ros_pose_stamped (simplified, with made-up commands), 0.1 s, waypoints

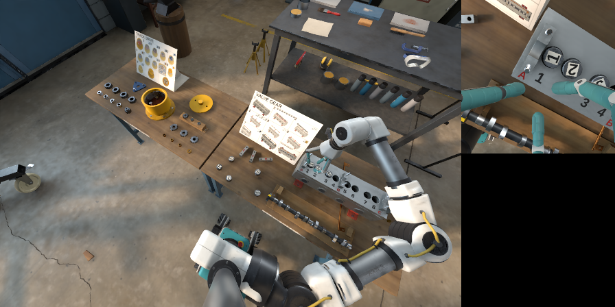R 567 -189 231, 0 -1 -100, -10 -99 1, 38, tips 0 -25 199, 22 13 200, -22 13 200. Base. Camera 93 20 1013, 39 21 -90, 46 -89 -1
pose: {position: {x: 0.5673, y: -0.1888, z: 0.2313}, orientation: {x: 0.999, y: -0.052, z: 0.001, w: 0.003}}
gripper: {position: 0.0379}
thumb: {thumb_x: 0.0000, thumb_y: -0.0250, thumb_z: 0.1993}
index: {index_x: 0.0222, index_y: 0.0130, index_z: 0.1998}
middle: {middle_x: -0.0219, middle_y: 0.0127, middle_z: 0.1998}
base: {forward: 0.0000, left: 0.0000, turn_left: 0.000}

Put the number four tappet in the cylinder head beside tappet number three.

pose: {position: {x: 0.5215, y: -0.0513, z: 0.1971}, orientation: {x: 0.998, y: -0.059, z: 0.000, w: 0.001}}
gripper: {position: 0.0373}
thumb: {thumb_x: 0.0000, thumb_y: -0.0237, thumb_z: 0.1992}
index: {index_x: 0.0221, index_y: 0.0137, index_z: 0.1998}
middle: {middle_x: -0.0218, middle_y: 0.0126, middle_z: 0.1998}
base: {forward: 0.0000, left: -0.0004, turn_left: 0.000}
